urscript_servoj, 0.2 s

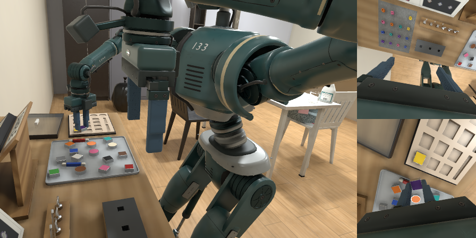R joints 100 65 -120 112 -94 69 -80, 402 -311 59, 0 1 -100, -81 -59 0, 27. L joints -20 112 42 121 118 -96 44, 333 316 309, 0 0 -100, 0 -100 0, 110. Torso joints 367. Base. Camera 428 661 455, -38 -86 -34, -92 37 9
servoj([1.7452, 1.1300, -2.1007, 1.9545, -1.6345, 1.1974, -1.3897]) # right
rq_move(193) # right
servoj([-0.3498, 1.9512, 0.7368, 2.1164, 2.0637, -1.6732, 0.7750]) # left
rq_move(0) # left
set_torso([0.367])
set_base([0.000, 0.000, 0.0000])

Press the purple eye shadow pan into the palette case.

servoj([1.7600, 1.1895, -2.1175, 1.8940, -1.6147, 1.1958, -1.3471]) # right
rq_move(214) # right
servoj([-0.3516, 1.9501, 0.7351, 2.1184, 2.0606, -1.6709, 0.7754]) # left
set_torso([0.368])
set_base([0.000, 0.000, -0.0001])
